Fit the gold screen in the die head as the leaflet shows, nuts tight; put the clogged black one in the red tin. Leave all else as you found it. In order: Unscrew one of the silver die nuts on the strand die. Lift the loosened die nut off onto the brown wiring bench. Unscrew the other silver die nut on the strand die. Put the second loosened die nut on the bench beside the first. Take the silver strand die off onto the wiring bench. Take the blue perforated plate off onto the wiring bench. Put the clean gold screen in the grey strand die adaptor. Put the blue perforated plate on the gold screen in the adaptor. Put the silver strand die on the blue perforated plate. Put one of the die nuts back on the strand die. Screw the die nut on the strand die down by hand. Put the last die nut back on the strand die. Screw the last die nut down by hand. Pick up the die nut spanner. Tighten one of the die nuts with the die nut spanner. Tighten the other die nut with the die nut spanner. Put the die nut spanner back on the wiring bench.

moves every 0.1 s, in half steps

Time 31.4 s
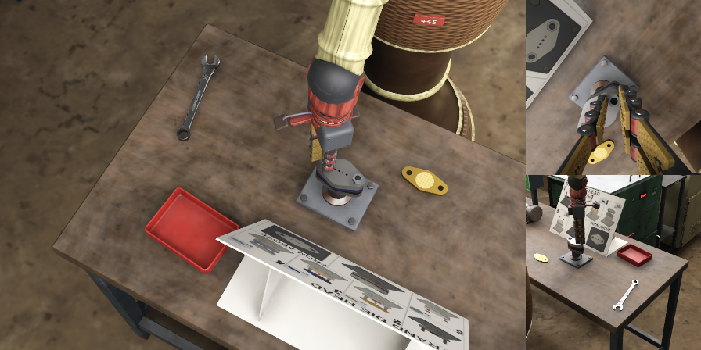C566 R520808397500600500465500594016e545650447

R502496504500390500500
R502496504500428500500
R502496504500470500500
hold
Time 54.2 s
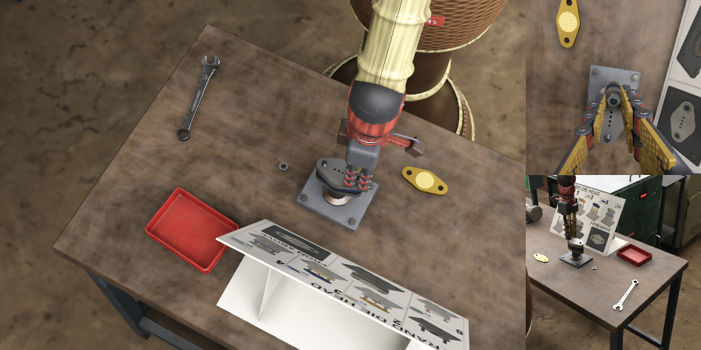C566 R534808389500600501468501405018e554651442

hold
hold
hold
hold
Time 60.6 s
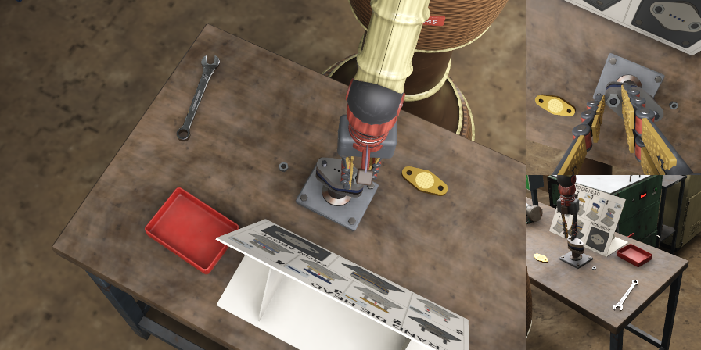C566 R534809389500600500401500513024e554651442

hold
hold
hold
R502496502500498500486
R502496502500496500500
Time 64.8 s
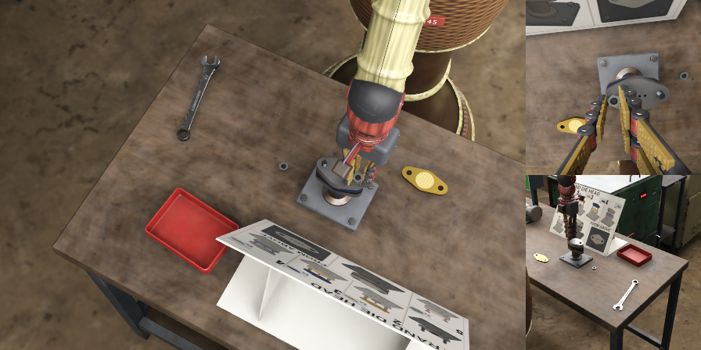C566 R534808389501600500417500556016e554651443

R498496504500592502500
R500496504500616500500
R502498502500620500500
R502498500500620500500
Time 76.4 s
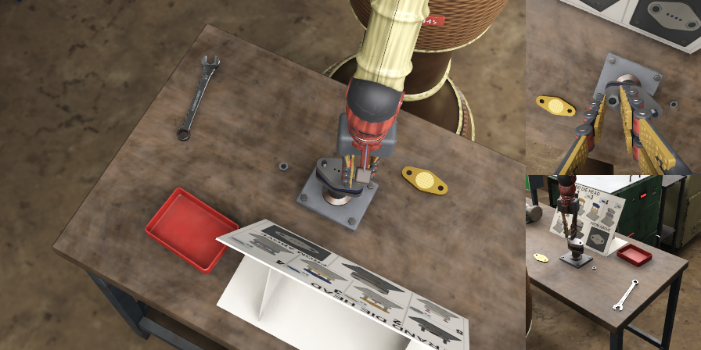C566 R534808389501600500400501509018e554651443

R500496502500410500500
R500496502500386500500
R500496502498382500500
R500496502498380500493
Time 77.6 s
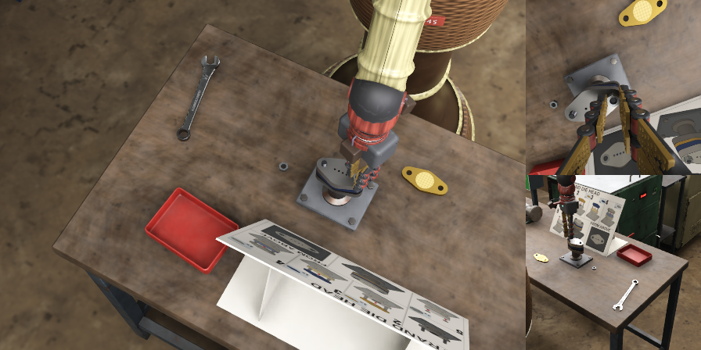C566 R534808389500600500571500430016e554651443

R498496502500382500500
R498496504500380500500
R498496504500380500500
R498496502500382500500
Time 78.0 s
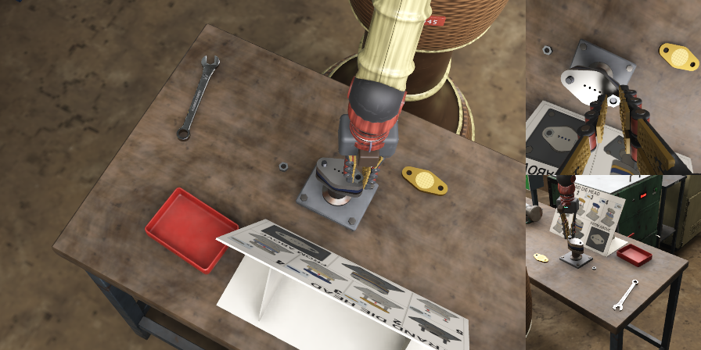C566 R534808389500600500600500506016e554650443

R498496502500382500500
R498496502500380500500
R498496502500380500500
R498496502500380500500
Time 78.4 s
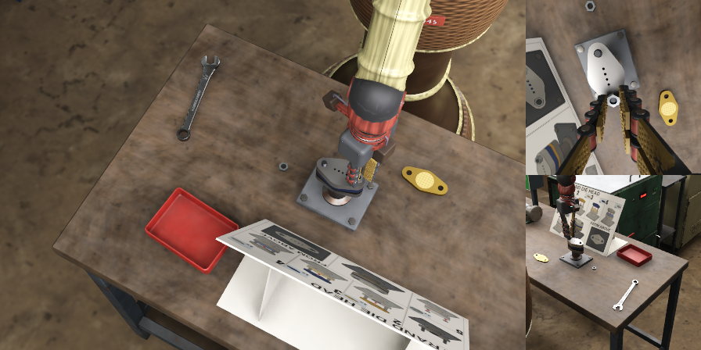C566 R534808389500600500563500578016e554650443

R498496502500382500500
R498496502500382500500
R498496502500380500500
R498496502500380500500
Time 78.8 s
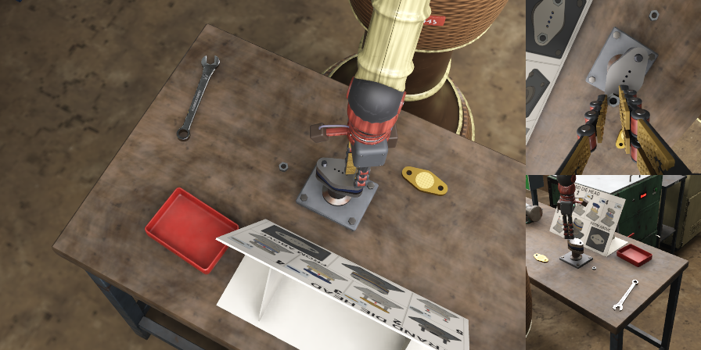C566 R534808389500600500484500599016e554651443

R498496502500380500500
R498496502498382500500
R498496502498390500500
R498496502500428500500
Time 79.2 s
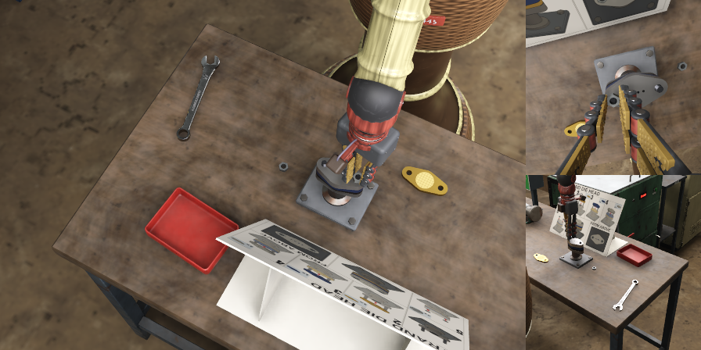C566 R534808389500600500419500559016e554650443

R498496502500468500500
hold
hold
hold
R498496502500504500510
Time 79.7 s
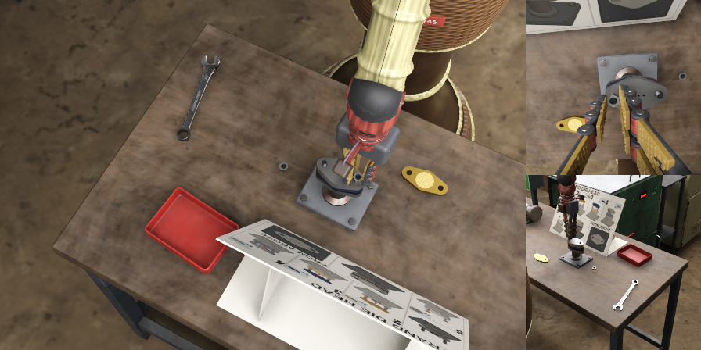C566 R534808389500600500415500553016e554650443

R498496502500514500507
R498496502500550502500
R498496502500592502500
R502498502500616500500
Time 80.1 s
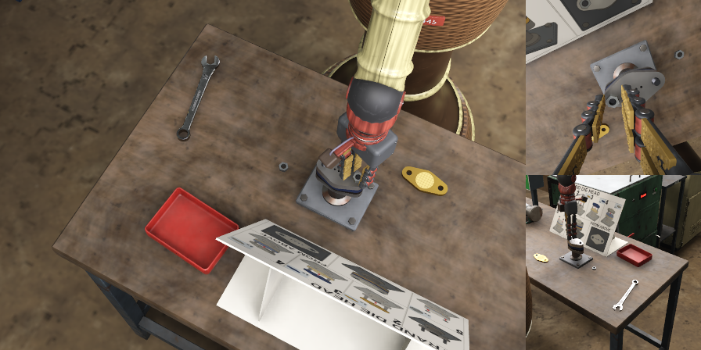C566 R534807389500600500445500584023e554650443

R502498502500620500500
R502498502500620500500
R500496502500620502500
R500496502500620502500
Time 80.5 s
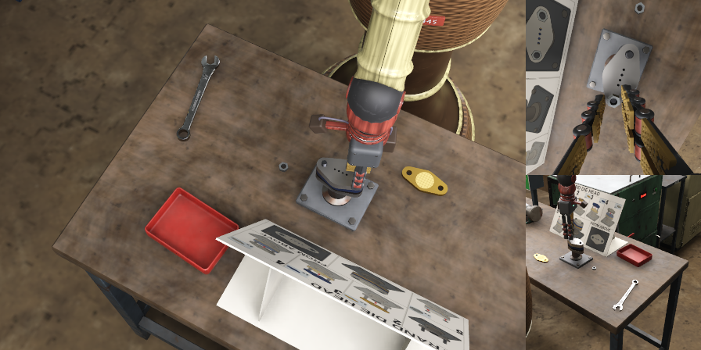C566 R534807389500600500516500599023e554650443

R500496502500618500500
R502498504500618500500
R500498504500620500500
R500498502500620500500
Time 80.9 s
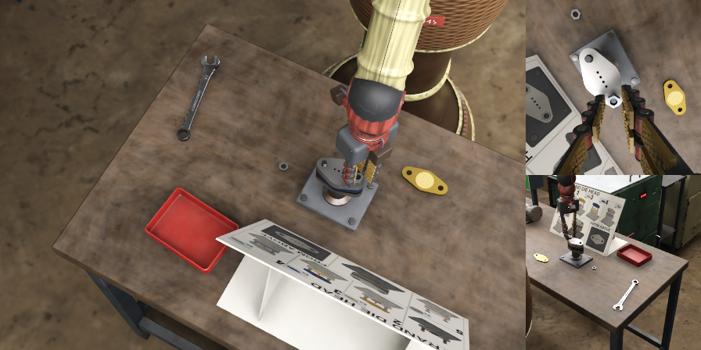C566 R534808389500600500589500545023e554650443

R500496502500620500500
R502496502500620500500
R502496502500620500500
R500498502500620500500
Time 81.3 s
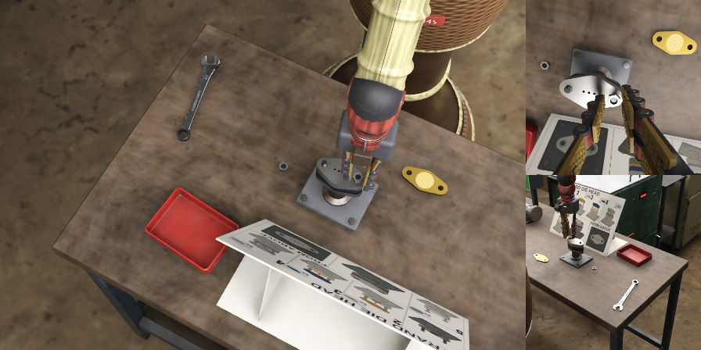C566 R534807389500600500593500464023e554650443

R500498502500620500500
R500496502500620500500
R502496502500618500500
R502496502500618500500
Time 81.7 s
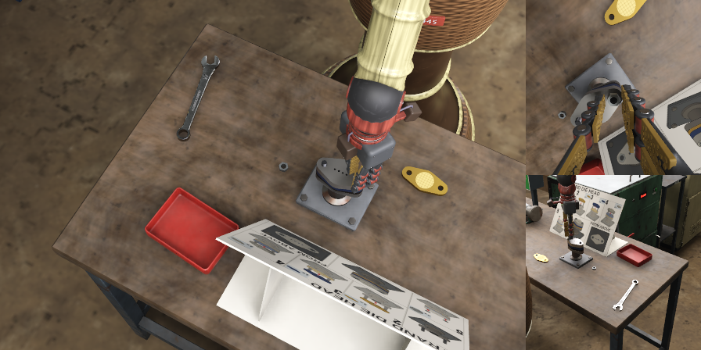C566 R534807389500600500536500407023e554650443

R500498502500620500500
R500496502500620500500
R500496502500620500500
R500496502500620500500
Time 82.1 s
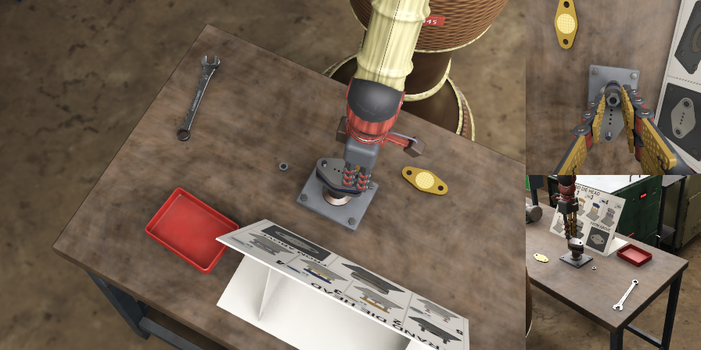C566 R534807389500600500464500407023e554650443

R500498502500620500500
R502498502500620502500
R502496502500618502500
R502496502500618500500
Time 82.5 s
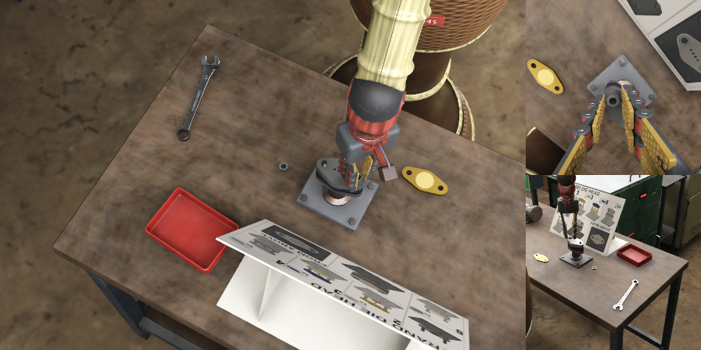C566 R534807389500600500404500474023e554650443

R500496502500612500500
R500498502500574500500
R500498502500530500500
hold
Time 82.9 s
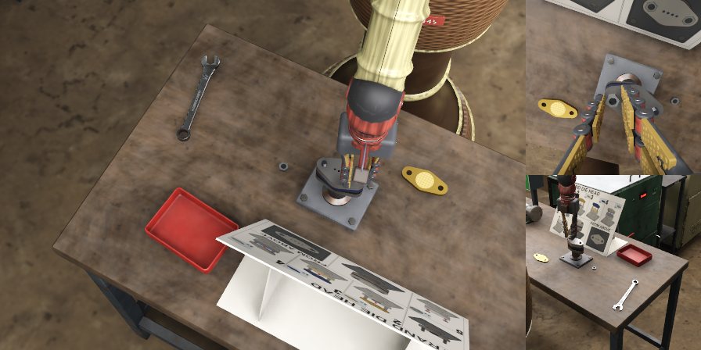C566 R534808389500600500401500517023e554651443

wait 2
R500496502500498500486
R500496502500496500500
R500496502500494500500
R502496502500488500500
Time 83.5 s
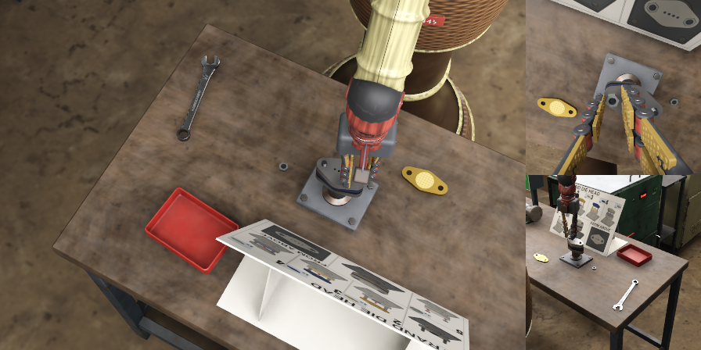C566 R534808389500600500401500514023e554651443

R502496502498452500500
R500496502498410500500
R498496504500386500500
R496496502500380500500
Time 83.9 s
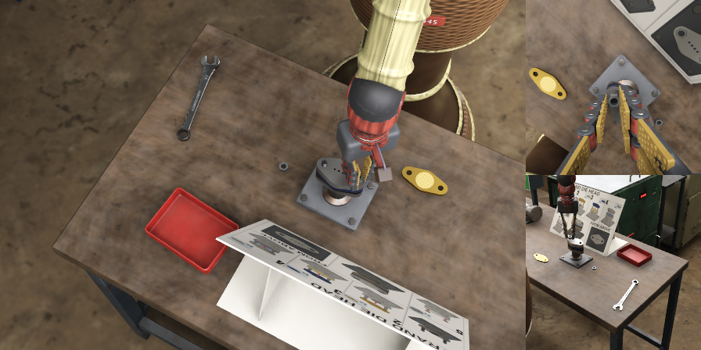C566 R535808389500600500407500464016e554650443

R498496502500378500493
R498496502498378500500
R498496502498380500500
R498496502498382500500
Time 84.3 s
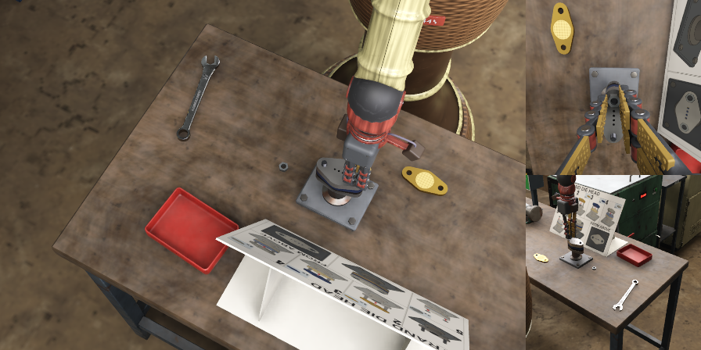C566 R534808389501600500465500406016e554650443

R498496500500380502500
R498496500500380502500
R498496500500380500500
R498496500498380500500
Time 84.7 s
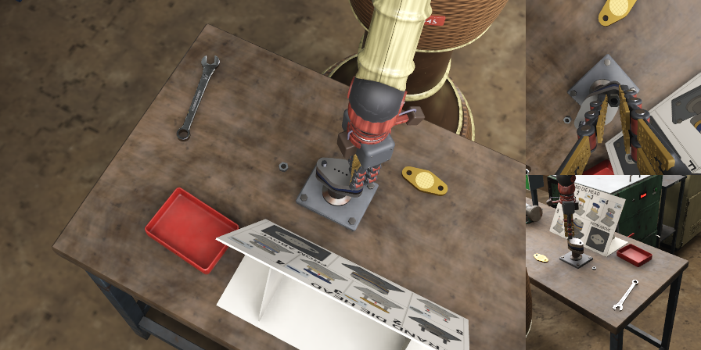C566 R534807389500600500536501407016e554651443

R498496500498380500500
R500496500498380500500
R500496500500380500500
R500496502500382500500
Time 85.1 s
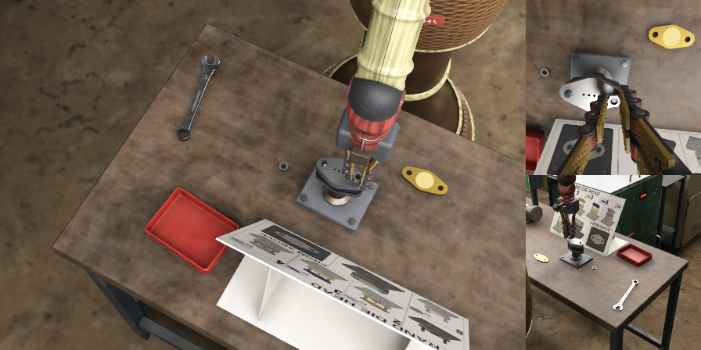C566 R534807389500600500597500475016e554650443

R500496502500382500500
R500496502500380500500
R500496502500380500500
R500496502500380500500
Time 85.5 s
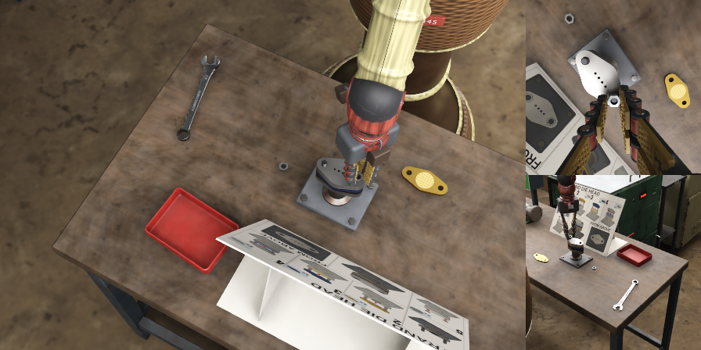C566 R534807389500600500589500546016e554650443

R500496504500382500500
R500496504500382500500
R500496504500380500500
R500496504500380500500
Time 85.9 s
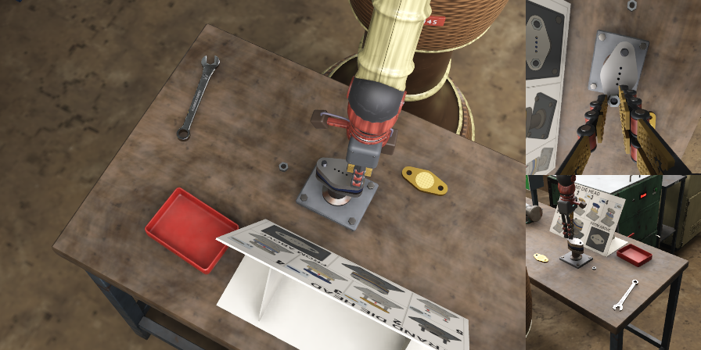C566 R534807389500600500516500599016e554650443

R500496504500380500500
R500496504500380500500
R498496504500380500500
R498496504500390500500
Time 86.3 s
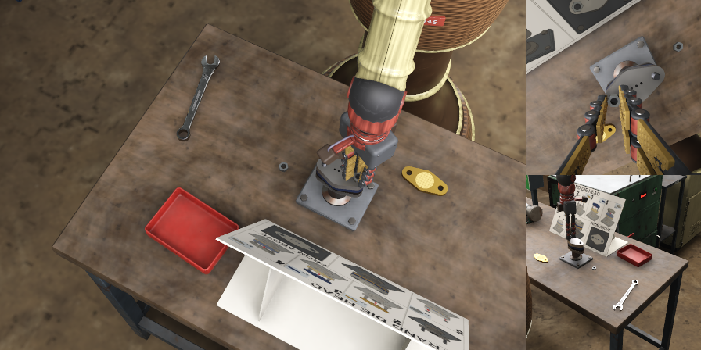C566 R534807389500600500437500578016e554650443

R498496504500428500500
R498496504500470500500
hold
hold
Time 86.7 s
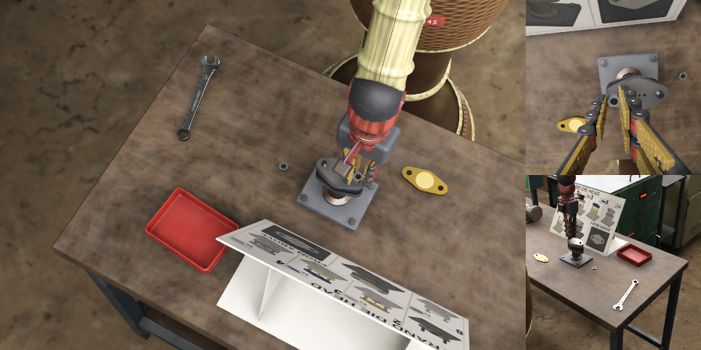C566 R534807389500600500416500554016e554650443

R498496504500502500510
R498496504500512500507
R498496504500550500500
R498496504500592502500
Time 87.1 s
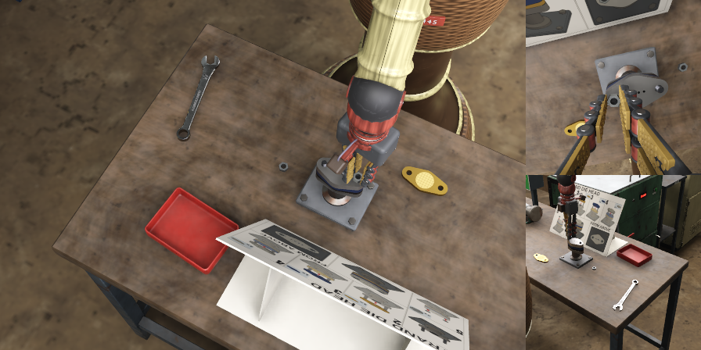C566 R534807389501600500423501564017e554650443

R498496504500616502500
R500498502500620500500
R500498502500620500500
R500498502500620500500
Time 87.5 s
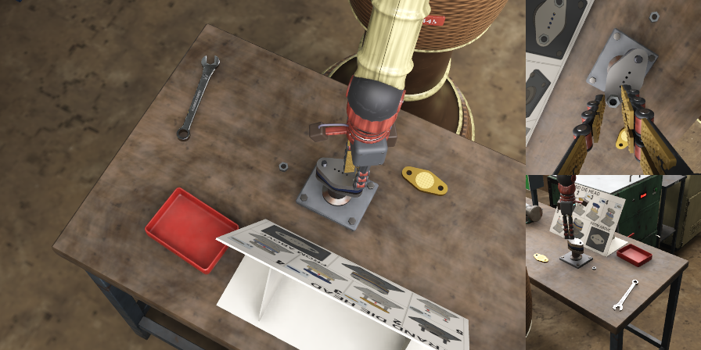C566 R534807389500600500495500600023e554650443

R502496502500620500500
R502496502500620500500
R500496502500620500500
R500498502500620500500
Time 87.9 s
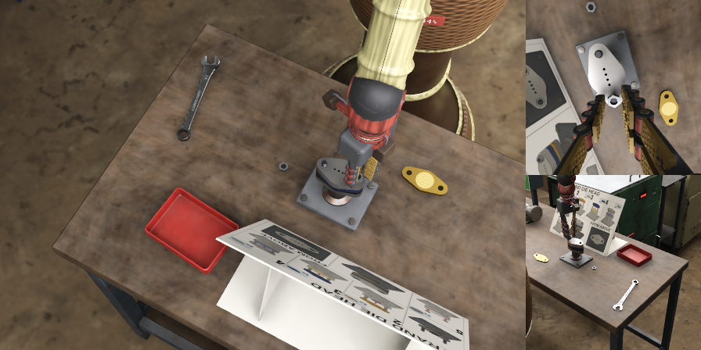C566 R534807389500600500571500571023e554650443

R500498502500620500500
R502498502500620500500
R502496502500618500500
R500496502500618500500
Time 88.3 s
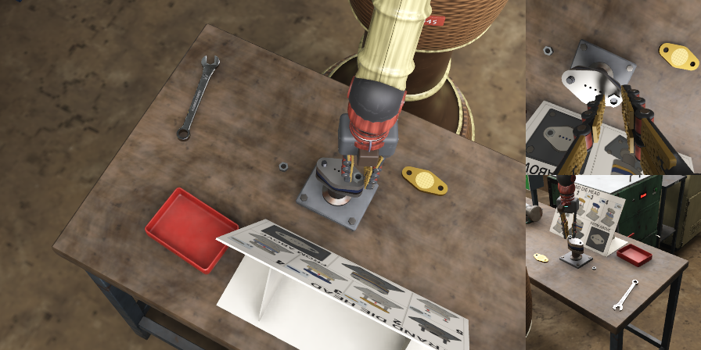C566 R534807389500600500600500495023e554650443

R500496502500620500500
R500496502500620500500
R500496502500620500500
R500496502500620500500
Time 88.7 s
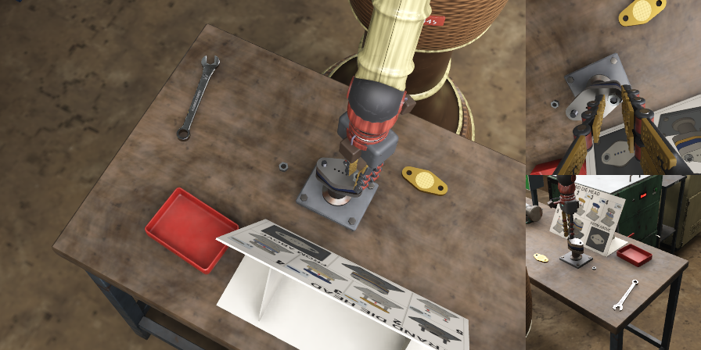C566 R534807389500600500554500416023e554650443

R500498502500620500500
R502498502500620500500
R502498502500620500500
R500496502500618500500
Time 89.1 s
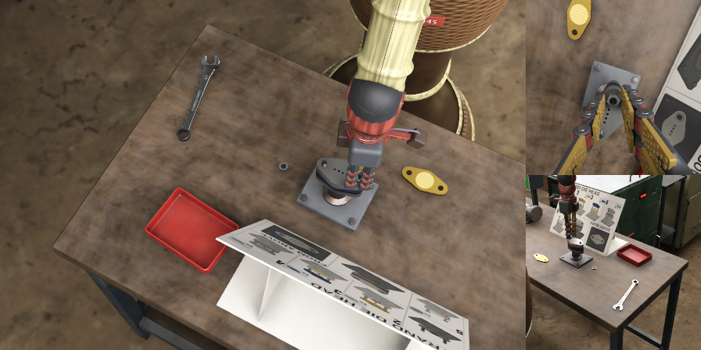C566 R534807389500600501474501403023e554650443

R500496502500618502500
R500496502500620502500
R502496502500620502500
R500496502498620500500
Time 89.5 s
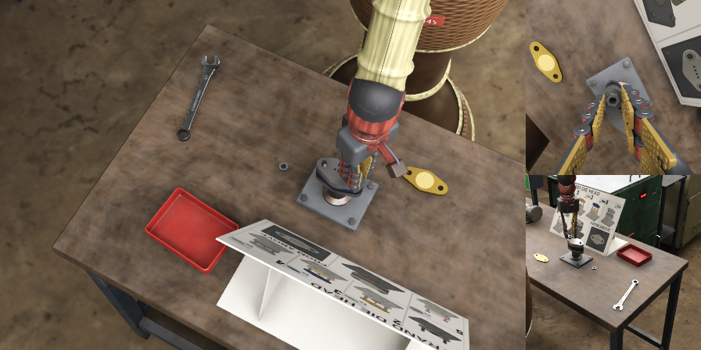C566 R534807389500600501416500446023e554650443

R500498502498620500500
R500498504500612500500
R502498504500572500500
R502496502500530500500
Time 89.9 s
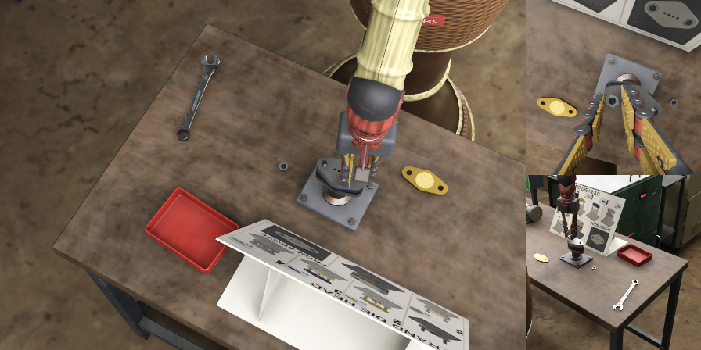C566 R534807389500600500401500515023e554650443

hold
hold
hold
R500498502500500500483
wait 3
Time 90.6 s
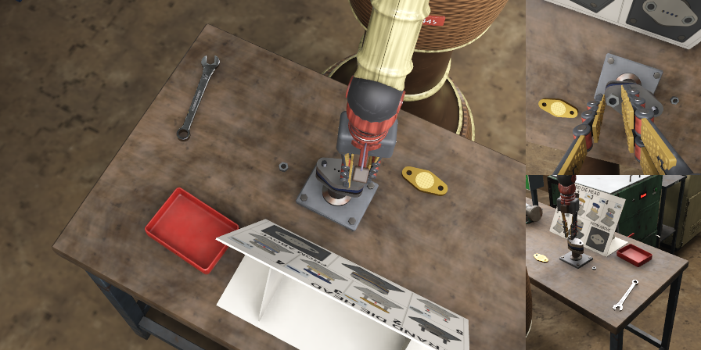C566 R534807389500600500401500517023e554650443

hold
hold
hold
hold
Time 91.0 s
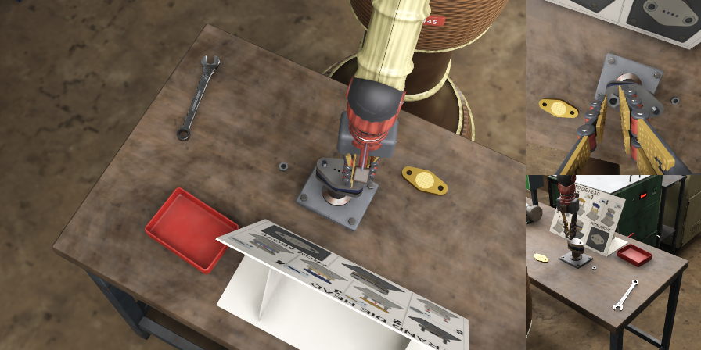C566 R534807389500600500401500517016e554650443

R498496502500474500500
R500494502500430500500
R500494502500396500500
R500494502500382500500
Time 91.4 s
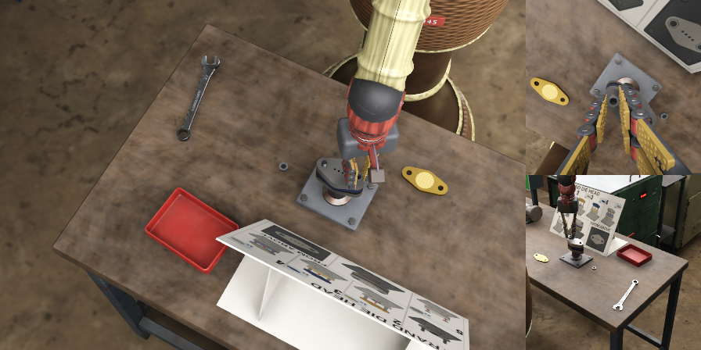C566 R534807389500600500403500477016e554650443

R500494502498380500500
R500494502498380500500
R500494502500380500500
R500494502500380500500
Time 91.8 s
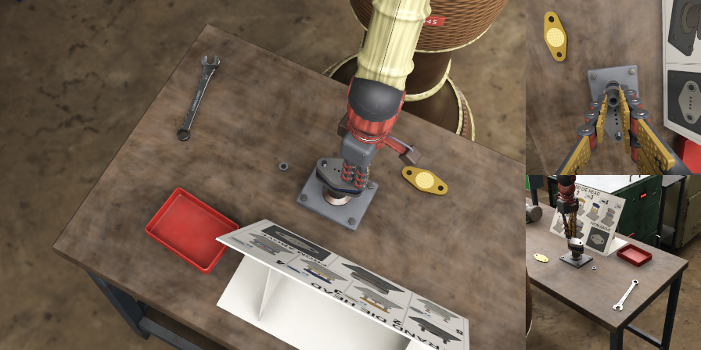C566 R534807389500600500452500412016e554650443

R500494502500382500500
R500494502500382500500
R500494502500380500500
R500492502500380500500
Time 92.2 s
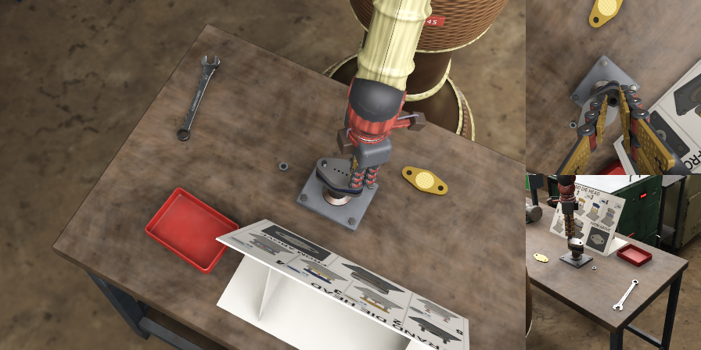C566 R534807389500600500533500406016e554650443

R500492502500380500500
R500492502500382500500
R498492502500382500500
R498492502500380500500
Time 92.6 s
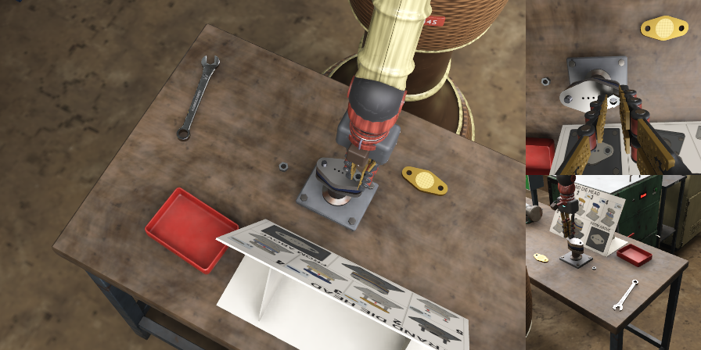C566 R534807389500600500592500461016e554650443

R498492502500380500500
R498492502500380500500
R498492502500382500500
R498492502500380500500
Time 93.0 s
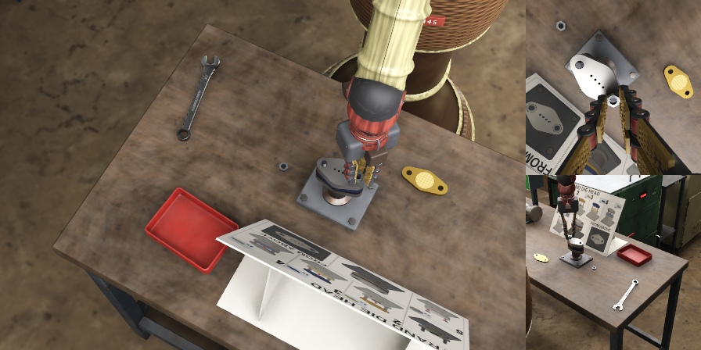C566 R534807389500600500591500542016e554650443

R498492502500380500500
R498492502500380500500
R498490502500382500500
R498490502498382500500
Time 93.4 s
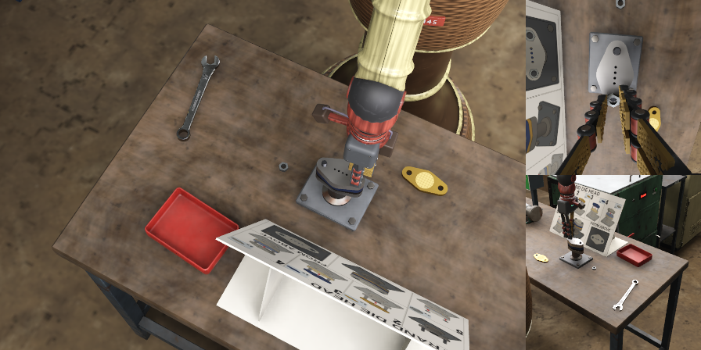C566 R534807389500600500529499596016e554650443

R498490502498380500500
R498490502498380500500
R498490502500380502500
R500496504500380502500
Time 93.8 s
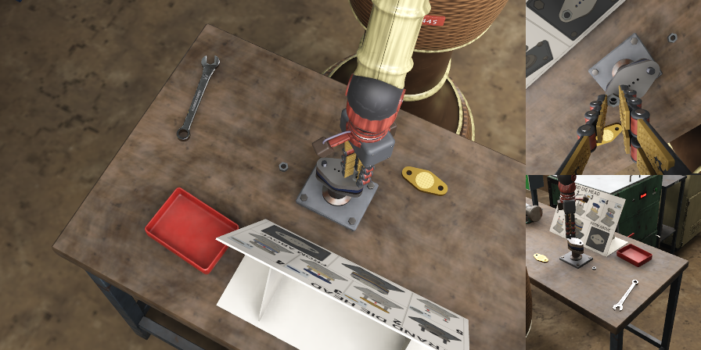C566 R534806389500600500458500591016e554649444

R502500502500406500500
R502498502500450498500
hold
hold
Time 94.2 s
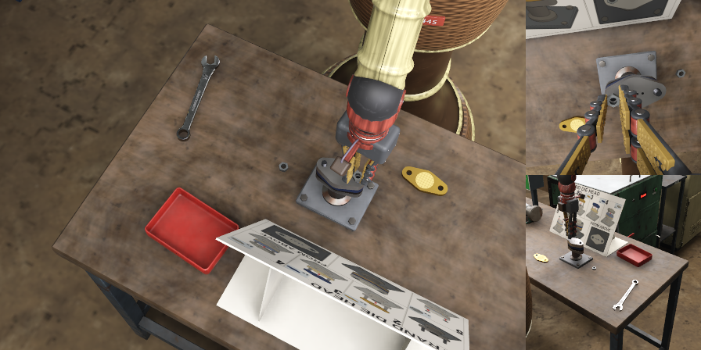C566 R534806389500600500417500556016e554650444

hold
R497478506500508500500
R493460511500516500500
R475458532500524502500
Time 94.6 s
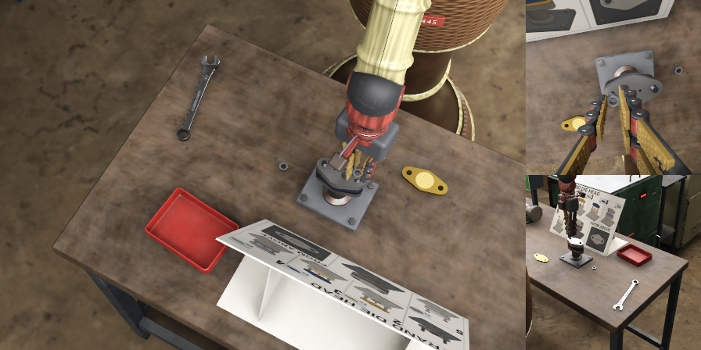C566 R533803390500600500421500561016e554647446

R459474554500530500500
R447488571500536500500
R441494577500538500500
R438498581502538500500
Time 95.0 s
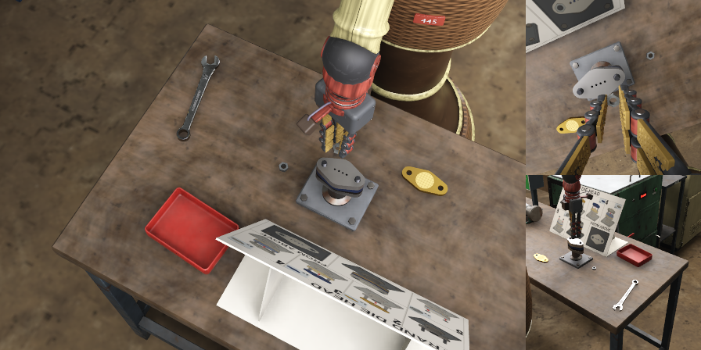C566 R525799400500600499434501575016e549643454

R438498581502538500500
R443502575502538502500
R449512570502536502500
R463534553502536502500
